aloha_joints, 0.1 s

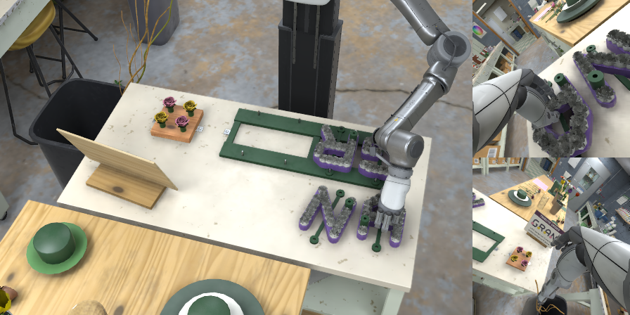R joints 13 111 25 130 -77 79 -129, 384 -300 468, 0 0 -100, 100 0 0, 104, tips 9 -10 133, 25 112 135, 7 113 135, -11 113 131. L joints 34 59 -47 80 46 -43 38, 712 493 29, 0 0 -100, -100 -7 0, 26, tips 15 -31 134, 25 -73 135, 6 -73 134, -11 -44 67. Torso joints 871. Base. Camera 1744 552 1460, -58 -29 -76, -39 92 -5
[0.590, 1.037, -0.825, 1.396, 0.799, -0.754, 0.670, 0.25, 0.015, -0.031, 0.134, 0.025, -0.073, 0.135, 0.006, -0.073, 0.134, -0.011, -0.044, 0.067, 0.227, 1.933, 0.435, 2.273, -1.351, 1.372, -2.251, 1.00, 0.009, -0.010, 0.133, 0.025, 0.112, 0.135, 0.007, 0.113, 0.135, -0.011, 0.113, 0.131, 0.871, 0.000, 0.000, 0.000]

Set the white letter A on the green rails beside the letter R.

[0.601, 1.076, -0.814, 1.454, 0.831, -0.788, 0.661, 0.10, 0.017, -0.059, 0.123, 0.024, -0.056, 0.130, 0.006, -0.058, 0.129, -0.011, -0.044, 0.065, 0.229, 1.931, 0.436, 2.274, -1.352, 1.374, -2.251, 1.00, 0.009, -0.010, 0.133, 0.025, 0.112, 0.135, 0.007, 0.113, 0.135, -0.011, 0.113, 0.131, 0.871, 0.000, 0.000, 0.000]
